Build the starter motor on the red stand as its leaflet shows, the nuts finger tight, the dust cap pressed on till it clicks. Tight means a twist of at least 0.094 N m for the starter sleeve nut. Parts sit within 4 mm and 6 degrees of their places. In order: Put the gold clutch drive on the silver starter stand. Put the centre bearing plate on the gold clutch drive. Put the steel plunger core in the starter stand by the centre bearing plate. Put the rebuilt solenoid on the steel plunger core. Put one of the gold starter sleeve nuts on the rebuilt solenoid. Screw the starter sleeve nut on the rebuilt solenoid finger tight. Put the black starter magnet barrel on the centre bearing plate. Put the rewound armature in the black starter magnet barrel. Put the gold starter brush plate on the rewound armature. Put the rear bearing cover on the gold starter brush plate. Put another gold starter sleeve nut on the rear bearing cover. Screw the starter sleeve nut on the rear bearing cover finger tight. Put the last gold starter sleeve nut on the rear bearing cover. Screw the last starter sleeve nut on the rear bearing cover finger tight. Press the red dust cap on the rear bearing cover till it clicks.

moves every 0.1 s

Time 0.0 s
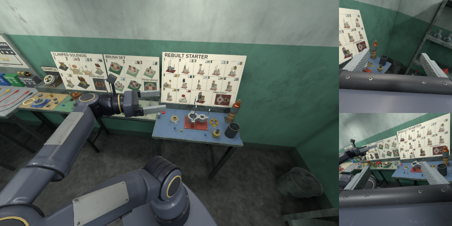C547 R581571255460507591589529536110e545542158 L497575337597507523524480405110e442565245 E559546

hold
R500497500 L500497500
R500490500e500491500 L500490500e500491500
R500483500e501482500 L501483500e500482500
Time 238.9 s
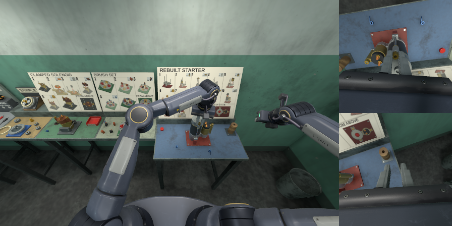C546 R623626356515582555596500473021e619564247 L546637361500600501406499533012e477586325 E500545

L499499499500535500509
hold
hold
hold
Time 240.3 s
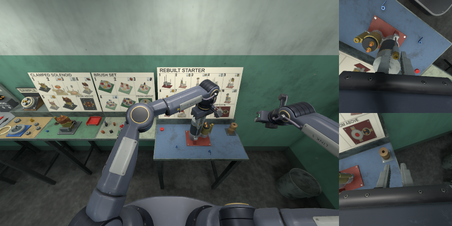C546 R623626356515582555596500473021e619564247 L546637361500600500410500456021e477584324 E500545

L499499499500444500500
L499499499500444499500
L499499499501444499500
L499499499501443500500
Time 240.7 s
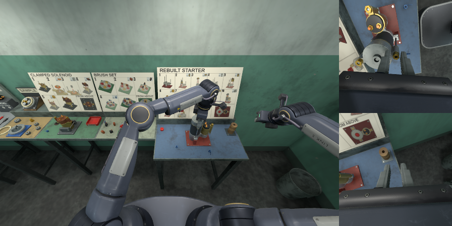C546 R623626356515582555596500473021e619564247 L546637361500600500469500405021e477581323 E500545

L499499499500444500500
L499499499500444500500
L499499498501443500500
L499499499501443500500
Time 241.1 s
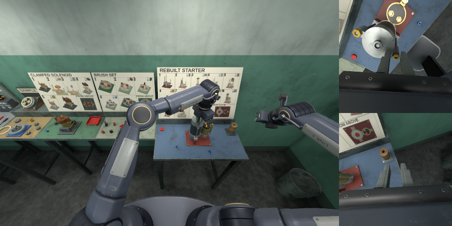C546 R623626356515582555596500473021e619564247 L546637361499600500556501417021e478580322 E500545

L499499499501443499500e504493494
L499500499500444499500
L499499498500443500500
L499499499500443500500
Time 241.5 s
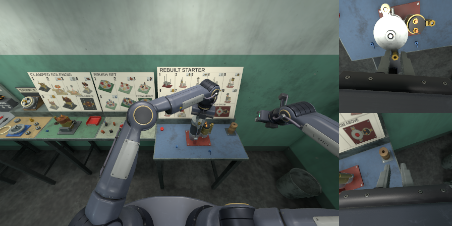C546 R623625356515582555596500473021e619564247 L546636361500600500599500483021e480577320 E500545

L499499499501444500500
L499499499501443500500
L499499498500442500500
L498499499500444499500
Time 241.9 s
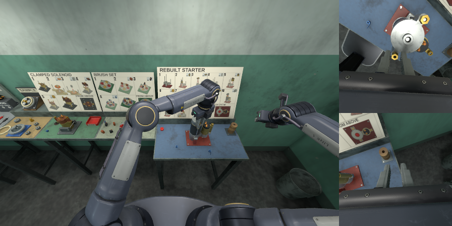C546 R623625356515582555596500473021e619564247 L546636361499600500581500559021e481575318 E500545

L498499499501443499500
L499499499501443500500
L500499499500446500500
L499500499500465500500
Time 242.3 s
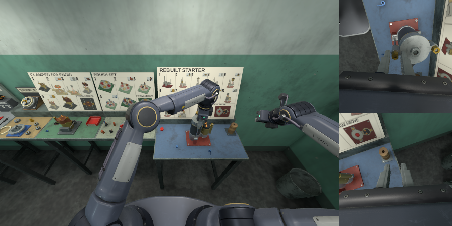C546 R623625356515582555596500473021e619564247 L546636361499600501515499599021e482573316 E500545

hold
hold
L499499499500500500479
hold
hold
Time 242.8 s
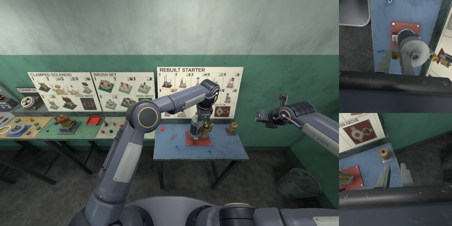C546 R623625356515582555596500473021e619564247 L546636361499600500502500600021e482572316 E500545

hold
L499499500
hold
L499499500500504499500
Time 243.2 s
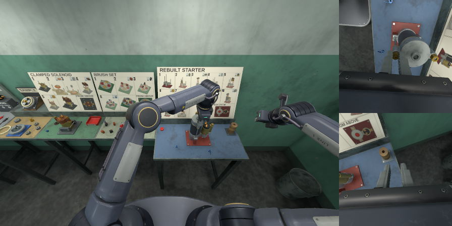C546 R623625357515582555596500473021e619564247 L546637361499600500503500600012e482572316 E500545

L499499500500523500500e500500500
L499499500500543500500
L499499500500554500500
L499499500500557500500
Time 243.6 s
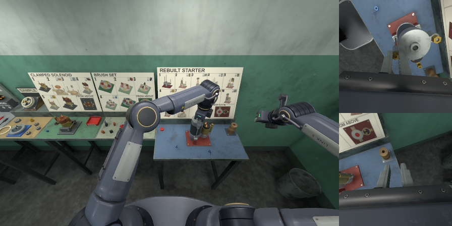C546 R623626357515582555596500473021e619564247 L546637361499600500558500581012e482573317 E500545

L499499500500557500500
L499499500500558500500
L499499500500558500500
L499499500500558500500
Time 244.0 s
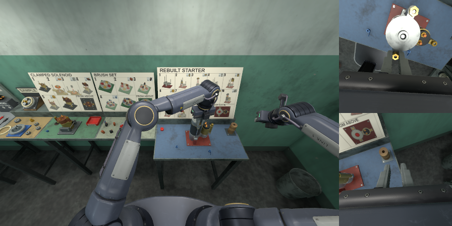C546 R623626357515582555596500473021e619564247 L546637361499600501597501524012e480576319 E500545

L499499500500558500500
L499499500499558500500
L499499500499557500500
L499499500500557500500
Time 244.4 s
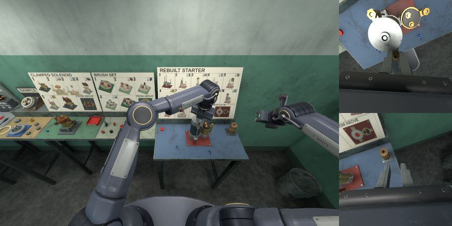C546 R623626357515582555596500473021e619564247 L546637361499600500579501439012e479578321 E500545

L499499500500557499500
L499499500500558500500
L499499500500557500500
L499499500500557500500
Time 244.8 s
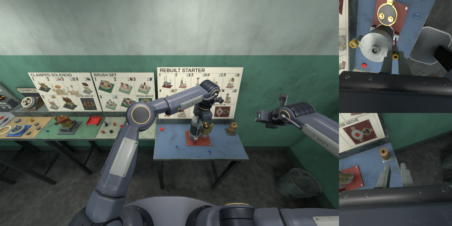C546 R623626357515582555596500473021e619564247 L546637361499600500511500401012e478581323 E500545

L499499500500557500500
L499499500500558500500e501503501
L499499500500558500500
L499499500500557500500
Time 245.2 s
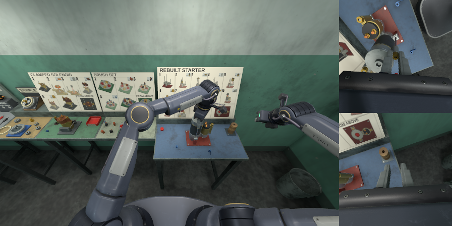C546 R623626357515582555596500473021e619564247 L546637361499600501443500418012e477582324 E500545

L499499500499557500500
L499499500499558500500
L499499500500558500500
L499499500500557500500
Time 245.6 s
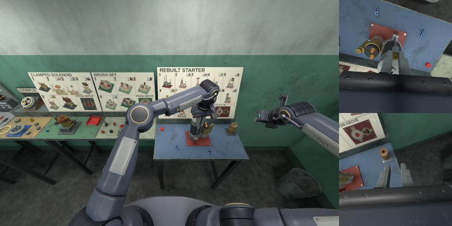C546 R623626357515582555596500473021e619564247 L546637361500600500400500493012e477584325 E500545

L499499500500558500500
L499499500500554500510
L499499500500535500509
L499499500500514500500
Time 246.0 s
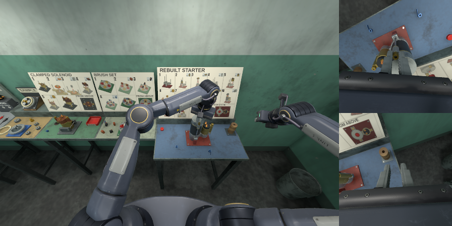C546 R623626357515582555596500473021e619564247 L546637361499600500414499552013e477586326 E500545

hold
L499499499
hold
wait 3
L499499499501478500500
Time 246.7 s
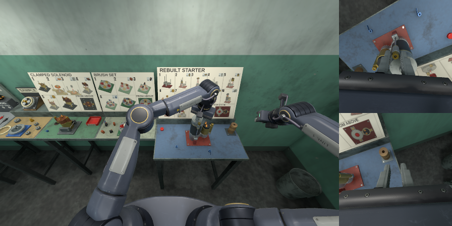C546 R623626356515582555596500473021e619564247 L546637361499600500415499552021e477586326 E500545

L499499499501456500500
L499499499500444499500
L499499499500443499500
L499499499500443500500
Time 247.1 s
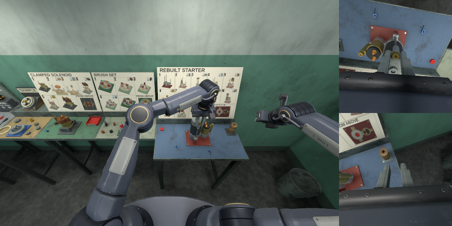C546 R623626356515582555596500473021e619564247 L546637361500600500401500485021e477585325 E500545

L499499498501444500500
L499499498501444500500
L499499499501444499500
L499499499500443499500
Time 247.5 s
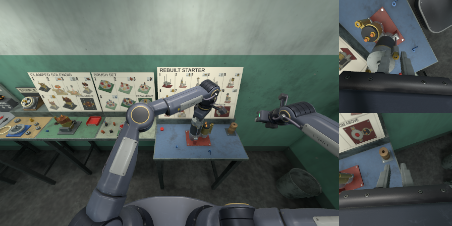C546 R623626356515582555596500473021e619564247 L546637361499600501434500425021e477583324 E500545

L499499499500443499500
L499499499500443500500
L499499499501444500500e504493495
L499499499501444500500
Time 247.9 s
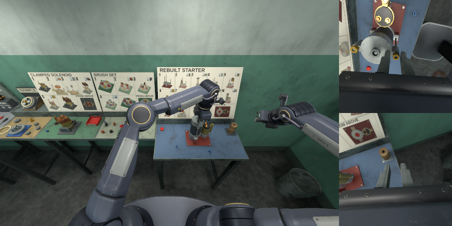C546 R623626356515582555596500473021e619564247 L546637361499600500519500402021e478581322 E500545

L499499499501443499500
L499499499500443499500
L498499499500442500500
L499499499500444500500
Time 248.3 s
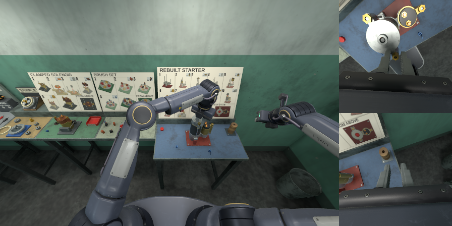C546 R623626356515582555596500473021e619564247 L546637361499600500584501445021e479578321 E500545

L499499499501443500500
L499499499501443500500
L499499498500443499500
L499499499500443499500
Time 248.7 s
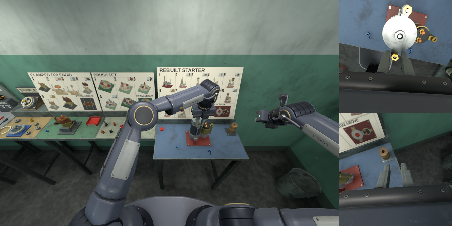C546 R623626356515582555596500473021e619564247 L546637361499600501599501513021e480576319 E500545

L498499499500443500500e506493494
L499499499501444500500
L499499498501444500500
L499500498500443500500
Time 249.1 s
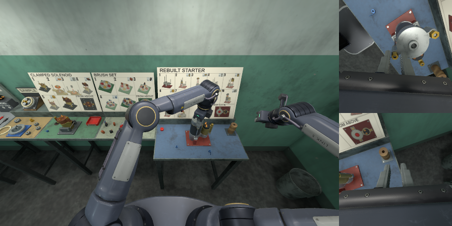C546 R623626356515582555596500473021e619564247 L546637361499600501552500586021e481573317 E500545

L499499499500446500500
L499499500500465500500
hold
hold
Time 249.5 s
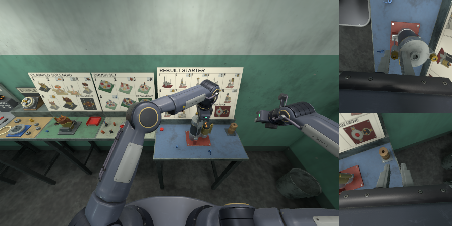C546 R623626356515582555596500473021e619564247 L546637361499600500502500600021e483572316 E500545

L499500498500500500479
hold
hold
hold
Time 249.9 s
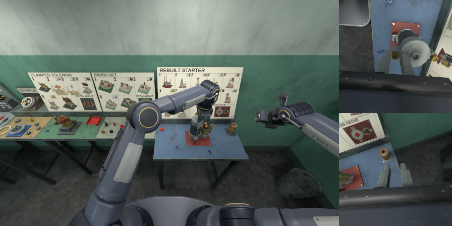C546 R623626356515582555596500473021e619564247 L546637361499600500502500600020e483572316 E500545

hold
hold
L499499500501504499500
L499499500500523499500
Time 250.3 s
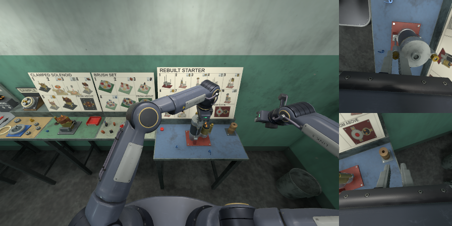C546 R623626357515582555596500473021e619564247 L546637361499600500504500600012e482572316 E500545

L499499500500543500500
L499499500500554500500
L499499500500556500500
L499499500500557500500
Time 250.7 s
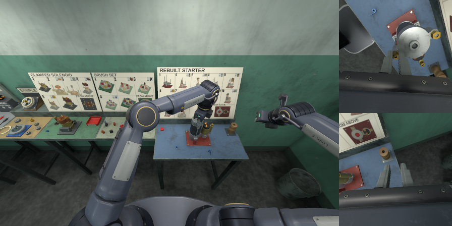C546 R623626357515582555596500473021e619564247 L546637361499600500567500575012e481574318 E500545

L499499500500557500500
L499499500500556500500
L499499501500557500500
L499499501500557500500
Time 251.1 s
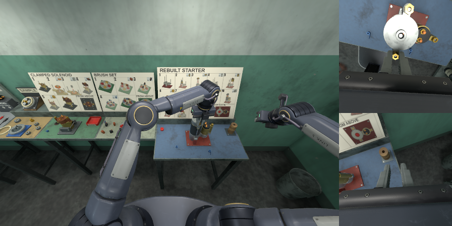C546 R623626357515582555596500473021e619564247 L546637361499600500600501505012e480577320 E500545

L499499501500558500500
L499499501500557499500e499504503
L499499501500557499500
L500499500500556500500
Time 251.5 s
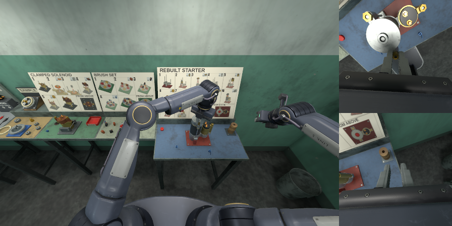C546 R623626357515582555596500473021e619564247 L546637361499600500573500431012e479578321 E500545

L500499500500558500500
L500499500500557500500
L500499500500557499500
L500499500500557499500
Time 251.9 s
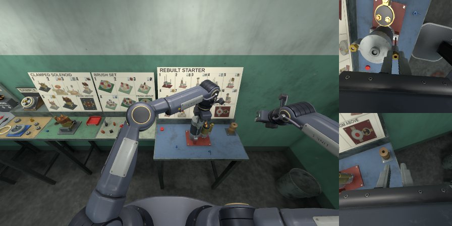C546 R623626357515582555596500473021e619564247 L546637361499600500511500401012e478581323 E500545

L500499500500558500500
L500499500500558500500
L500499500500557500500
L500499500499556500500
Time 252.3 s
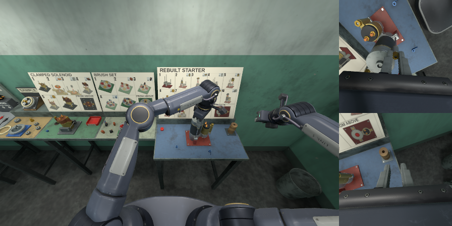C546 R623626357515582555596500473021e619564247 L546637361499600501435500424012e477583324 E500545

L500499500499558500500
L500499499500557500500
L499499499500558499500
L499499499500558500500
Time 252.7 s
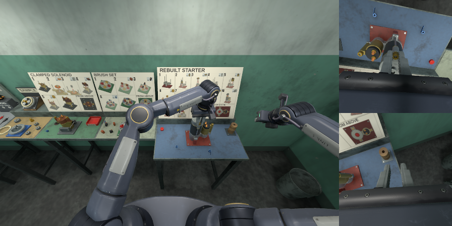C546 R623626356515582555596500473021e619564247 L546637361499600501400499493012e477585325 E500545

L499499499500554500510
L499499499500535500509
L499499499500514500500
hold
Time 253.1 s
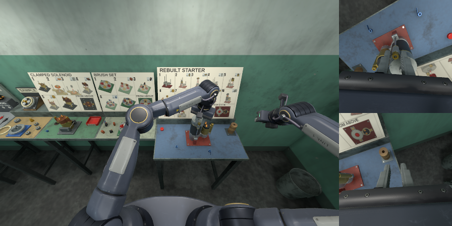C546 R623626356515582555596500473021e619564247 L546637361500600501414499552022e476587326 E500545

L499499499
hold
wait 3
L499499499500477500500
L499499499500455500500
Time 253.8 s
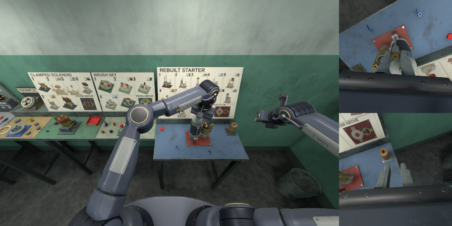C546 R623626356515582555596500473021e619564247 L546637361500600501414499551021e477587326 E500545

L499499499500443500500
L499499499501443499500
L499499499501444499500
L499499499500444500500
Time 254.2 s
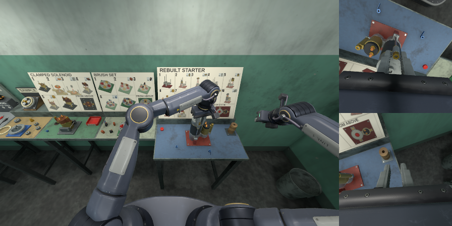C546 R623626356515582555596500473021e619564247 L546637361500600501406500465021e477585325 E500545

L499499499500444500500e503493495
L499499498500443500500
L498499498501443499500
L499499499501444499500
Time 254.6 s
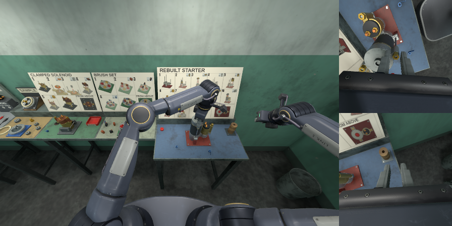C546 R623626356515582555596500473021e619564247 L546637361499600500459500409021e477582323 E500545

L499499499501443500500
L499499499500443500500
L499499499500443499500
L499499499501444499500
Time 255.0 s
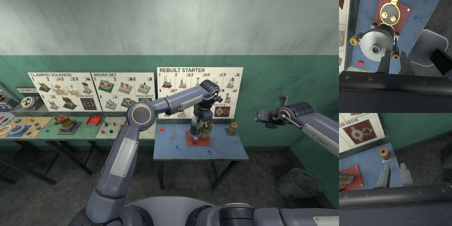C546 R623626356515582555596500473021e619564247 L546637361500600500538500408021e478580322 E500545

L499499499501444500500
L499499499500444500500
L499499499500442499500
L499499499500443500500
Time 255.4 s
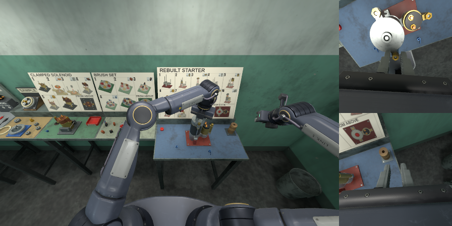C546 R623626356515582555596500473021e619564247 L546637361500600500593500464021e479578321 E500545

L499499498500444500500
L499499499501444500500
L498499499501443500500e505493494
L499499499500443500500
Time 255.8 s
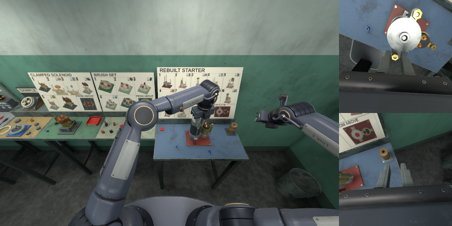C546 R623626356515582555596500473021e619564247 L546637361499600500591500542021e480575319 E500545

L499499499500443500500
L499499499501444500500
L499499499501444500500
L499499498501447499500
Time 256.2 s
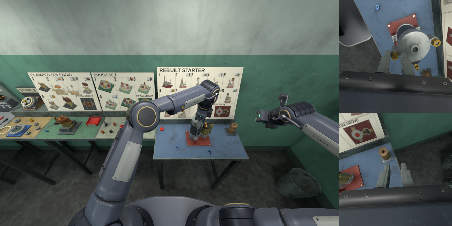C546 R623626356515582555596500473021e619564247 L546637361499600501534500594021e482573317 E500545

L499499499500464499500
hold
L498500499
L498500499500500500479
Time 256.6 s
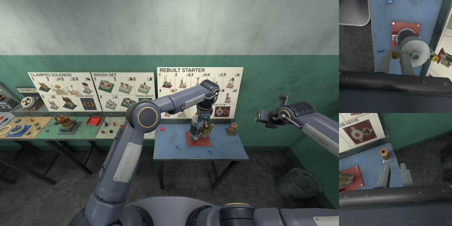C546 R623626356515582555596500473021e619564247 L546637361500600500503500600021e482572316 E500545

hold
L499499499
hold
hold
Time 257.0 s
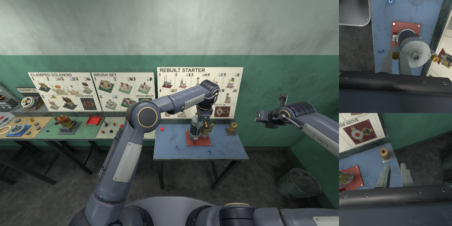C546 R623626356515582555596500473021e619564247 L546637361500600500502500600012e482573316 E500545

hold
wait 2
L499499500501522500500
L499499500500544500500
L499499500500555500500
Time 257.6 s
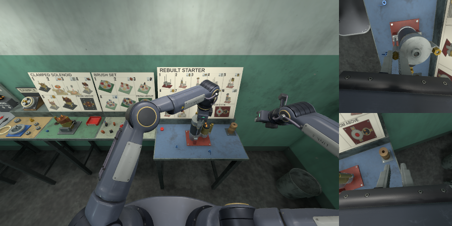C546 R623626357515582555596500473021e619564247 L546637361499600500532500595012e481573317 E500545

L499499500500554500500
L499499500500555500500
L499499500500555500500e500504503
L499499500500555499500
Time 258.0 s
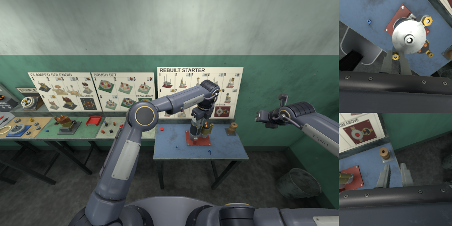C546 R623626357515582555596500473021e619564247 L546637361499600500589501545012e480576319 E500545

L499499500500554499500
L499499500500555500500
L499499500500555500500
L499499500500555500500
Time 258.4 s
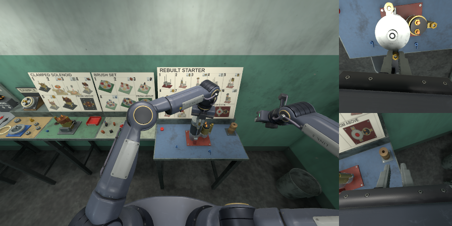C546 R623626357515582555596500473021e619564247 L546637361499600500598501479012e479578321 E500545

L499499500500555500500
L499499500500554500500
L499499500500555500500
L499499500500555500500
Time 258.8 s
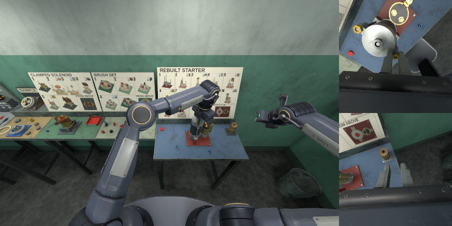C546 R623626357515582555596500473021e619564247 L546637361499600501547501411012e478580322 E500545

L499499500500555500500
L499499500500555500500
L499499500499556500500
L499499500499555500500
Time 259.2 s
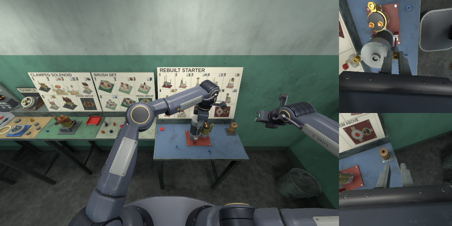C546 R623626357515582555596500473021e619564247 L546637361499600500470500405012e477582324 E500545

L499499500500555500500
L499499500500556500500
L499499500500555500500
L499499500500555500500
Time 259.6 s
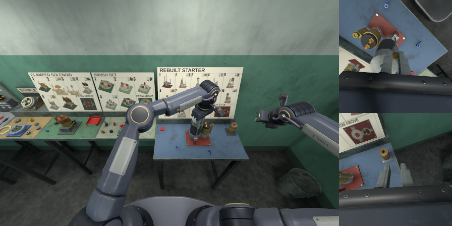C546 R623626357515582555596500473021e619564247 L546637361499600500412500452012e477585325 E500545

L499499500500555500500
L499499500500550500500
L499499500500542500500
L499499500500535500500
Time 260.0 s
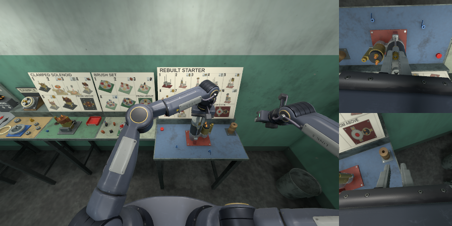C546 R623626357515582555596500473021e619564247 L546637361500600500402500519012e476586326 E500545

L499499500500528500500
L499499499500517500500
hold
hold
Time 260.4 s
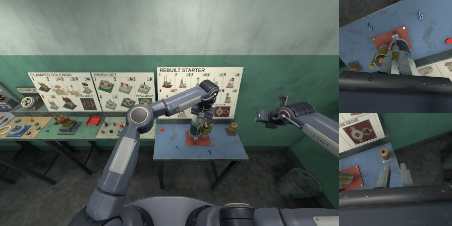C546 R623626356515582555596500473021e619564247 L546637361500600500410500544014e476587326 E500545

hold
L499499499500501500510
L499499499500501500507
hold
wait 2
